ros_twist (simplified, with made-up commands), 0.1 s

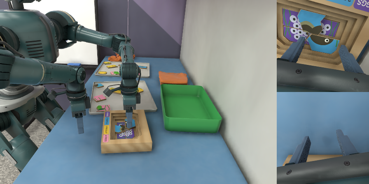R 322 -116 49, 0 0 -100, -57 82 0, 58. L 484 -8 47, 0 0 -100, -37 93 -1, 76. Base. Camera 706 -690 498, -24 88 -42, 96 27 3

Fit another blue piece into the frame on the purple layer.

right_twist: {linear: {x: 0.006, y: 0.080, z: 0.051}, angular: {x: 0.00, y: 0.00, z: 0.00}}
right_gripper: {position: 0.058}
left_twist: {linear: {x: 0.004, y: 0.148, z: 0.079}, angular: {x: 0.01, y: -0.01, z: 0.45}}
left_gripper: {position: 0.076}
cmd_vel: {linear: {x: 0.000, y: 0.000}, angular: {z: 0.00}}
